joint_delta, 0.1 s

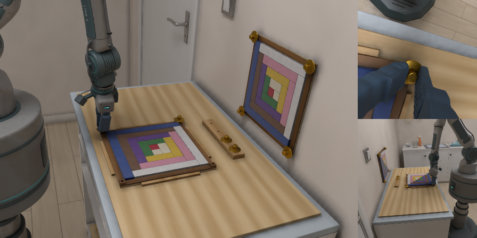R joints 8 30 144 61 17 -68, 349 17 850, 0 26 -97, 1 97 26, 14. Torso joints 200. Base. Camera 172 -997 1446, 35 80 -49, 93 -37 6

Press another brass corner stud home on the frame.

R500500500499500500495 B500500500
